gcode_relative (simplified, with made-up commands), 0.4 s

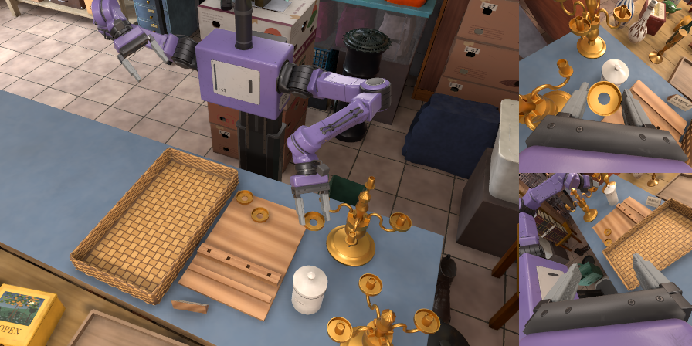R 399 -152 434, 16 74 -66, 88 -41 -24, 94. L 595 467 231, 58 41 -71, 58 -81 1, 59. Base. Camera 1272 596 1101, -64 -28 -72, -40 92 1

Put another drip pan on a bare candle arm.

T2 G91 G1 X-0.9 Y11.0 Z5.4 A0.2 B0.2 C1.4 S49.5
